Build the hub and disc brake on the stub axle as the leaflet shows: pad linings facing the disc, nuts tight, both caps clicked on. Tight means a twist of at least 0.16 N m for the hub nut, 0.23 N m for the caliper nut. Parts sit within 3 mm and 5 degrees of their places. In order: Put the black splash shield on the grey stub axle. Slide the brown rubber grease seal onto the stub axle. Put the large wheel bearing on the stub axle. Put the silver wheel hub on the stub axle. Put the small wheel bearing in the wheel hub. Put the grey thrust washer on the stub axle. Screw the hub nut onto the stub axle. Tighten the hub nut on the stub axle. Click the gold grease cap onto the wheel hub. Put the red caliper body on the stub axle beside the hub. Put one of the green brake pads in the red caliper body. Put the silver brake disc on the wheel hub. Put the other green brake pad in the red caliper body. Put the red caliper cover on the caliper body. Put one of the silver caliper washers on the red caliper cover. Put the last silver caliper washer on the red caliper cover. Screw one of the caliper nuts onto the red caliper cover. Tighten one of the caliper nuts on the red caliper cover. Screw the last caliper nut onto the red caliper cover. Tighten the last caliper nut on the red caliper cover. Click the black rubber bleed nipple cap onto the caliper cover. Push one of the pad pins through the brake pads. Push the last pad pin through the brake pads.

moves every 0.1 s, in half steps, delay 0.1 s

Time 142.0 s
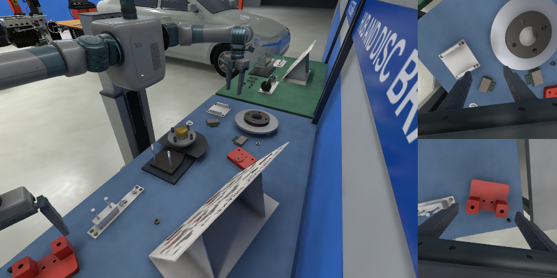C538 R398628300499600501424500435128e335550356 L537610494500600500563500422071e552553576

hold
hold
hold
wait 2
R501496504
R503496505
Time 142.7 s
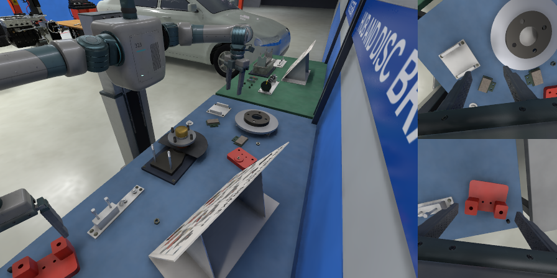C538 R397628300500600500424500435128e335549356 L537610494500600500563500422071e552553576

hold
hold
hold
hold
R499516502
R499534504
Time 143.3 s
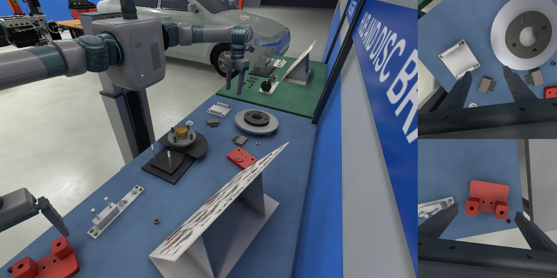C538 R398628300500600500424500435128e335549356 L537610494500600500563500422071e552553576

R499558504
R499570504
R497572501
R497566501
R499552502
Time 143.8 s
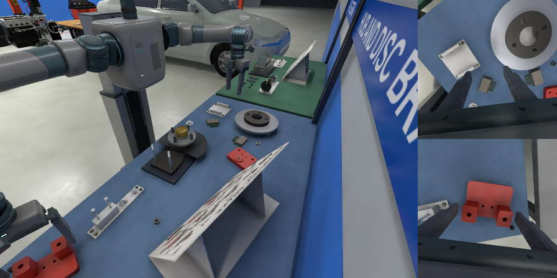C538 R398641300499600500424500435128e337551355 L537610494500600500563500422071e552553576

R499536504
R499520504
hold
hold
R499498502
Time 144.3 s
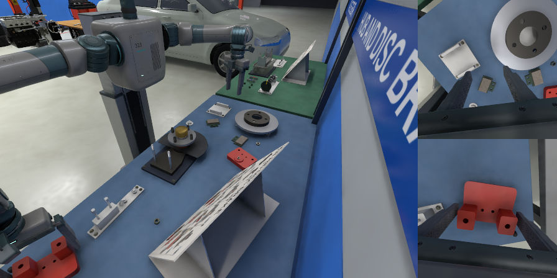C538 R398647300500600500424500435128e338552354 L537610494500600500563500422071e552553576

R499498502500500500460
R499498502500500500460
R499496502500500500460
R499496502
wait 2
R499498502498500499490
R499498502498500499490
